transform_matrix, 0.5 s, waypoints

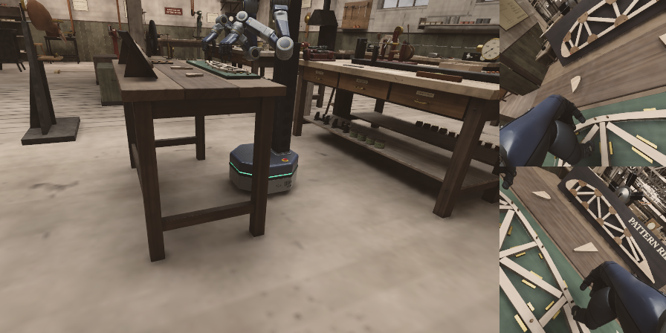R 395 -119 941, -1 1 -100, 94 33 0, 17, tips 15 24 124, 15 70 125, 7 43 74, -10 40 66, -22 39 59. L 399 208 941, 0 0 -100, -91 -41 0, 21, tips 15 -22 124, 15 -72 126, 6 -44 74, -10 -41 66, -21 -40 59. Base. Camera 1001 1885 1067, -39 -83 -40, -91 41 5
right matrix: -0.331 0.944 -0.006 0.395 0.944 0.331 0.007 -0.119 0.008 -0.003 -1.000 0.941; gripper: 0.017; thumb: 0.015 0.024 0.124; index: 0.015 0.070 0.125; middle: 0.007 0.043 0.074; ring: -0.010 0.040 0.066; little: -0.022 0.039 0.059
left matrix: 0.414 -0.910 0.001 0.399 -0.910 -0.414 -0.001 0.208 0.001 -0.001 -1.000 0.941; gripper: 0.021; thumb: 0.015 -0.022 0.124; index: 0.015 -0.072 0.126; middle: 0.006 -0.044 0.074; ring: -0.010 -0.041 0.066; little: -0.021 -0.040 0.059
base: 0.000 0.000 0.000

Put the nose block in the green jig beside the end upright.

right matrix: -0.695 0.719 -0.005 0.488 0.719 0.695 0.003 -0.083 0.005 -0.001 -1.000 0.941; gripper: 0.025; thumb: 0.015 0.020 0.124; index: 0.015 0.073 0.125; middle: 0.006 0.043 0.074; ring: -0.010 0.041 0.066
left matrix: 0.805 -0.594 -0.003 0.496 -0.594 -0.805 0.003 0.252 -0.004 0.000 -1.000 0.941; gripper: 0.030; thumb: 0.015 -0.016 0.124; index: 0.015 -0.077 0.126
